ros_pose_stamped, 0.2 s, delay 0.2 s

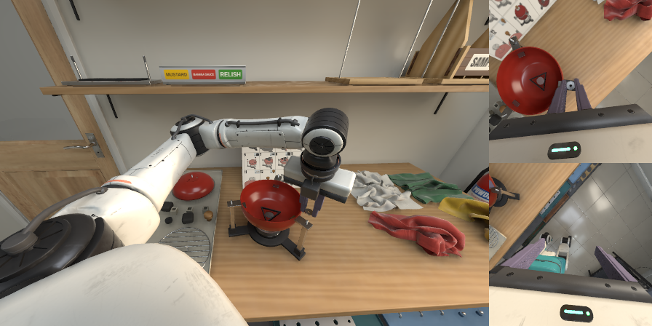R 336 -161 1258, 0 0 -100, 0 -100 0, 128. L 474 203 1048, 32 9 -94, 25 -97 -1, 20. Base. Head 50 30. Camera 128 69 1380, 56 66 -50, 77 -64 0
right_pose: {position: {x: 0.3363, y: -0.1613, z: 1.2578}, orientation: {x: 1.000, y: 0.000, z: 0.000, w: 0.001}}
right_gripper: {position: 0.1280}
left_pose: {position: {x: 0.4738, y: 0.2032, z: 1.0482}, orientation: {x: -0.977, y: -0.126, z: -0.169, w: 0.026}}
left_gripper: {position: 0.0197}
base: {forward: 0.0000, left: 0.0000, turn_left: 0.000}
head: {pan: 0.873, tilt: 0.522}

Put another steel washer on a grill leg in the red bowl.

right_pose: {position: {x: 0.3361, y: -0.1613, z: 1.2578}, orientation: {x: 1.000, y: 0.000, z: 0.000, w: 0.000}}
left_pose: {position: {x: 0.4744, y: 0.2000, z: 1.0351}, orientation: {x: -0.977, y: -0.123, z: -0.172, w: 0.023}}
left_gripper: {position: 0.0095}
